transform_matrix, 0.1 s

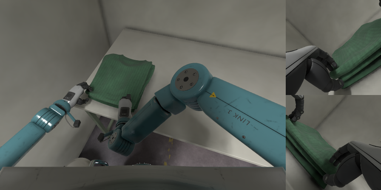R 408 75 868, 52 -2 -85, 85 -3 52, 36, tips 15 21 124, 21 72 126, 4 73 126. L 474 274 868, 50 -14 -85, -82 23 -52, 36, tips 15 -21 124, 21 -73 125, 4 -73 125. Base. Head 0 57. Camera 115 0 1423, 54 0 -84, 0 -100 0
right matrix: 0.039 0.854 0.519 0.408 0.999 -0.033 -0.021 0.075 -0.001 0.520 -0.854 0.868; gripper: 0.036; thumb: 0.015 0.021 0.124; index: 0.021 0.072 0.126; middle: 0.004 0.073 0.126
left matrix: -0.266 -0.823 0.501 0.474 -0.964 0.229 -0.136 0.274 -0.003 -0.519 -0.855 0.868; gripper: 0.036; thumb: 0.015 -0.021 0.124; index: 0.021 -0.073 0.125; middle: 0.004 -0.073 0.125
base: 0.000 0.000 0.000
head: 0.000 0.998

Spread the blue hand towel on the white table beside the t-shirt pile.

right matrix: 0.039 0.872 0.488 0.389 0.999 -0.032 -0.022 0.081 -0.003 0.489 -0.872 0.876; gripper: 0.040; thumb: 0.015 0.019 0.125; index: 0.021 0.074 0.126; middle: 0.004 0.074 0.126
left matrix: -0.266 -0.841 0.470 0.456 -0.964 0.233 -0.128 0.280 -0.002 -0.488 -0.873 0.876; gripper: 0.039; thumb: 0.015 -0.020 0.124; index: 0.021 -0.074 0.125; middle: 0.004 -0.074 0.125
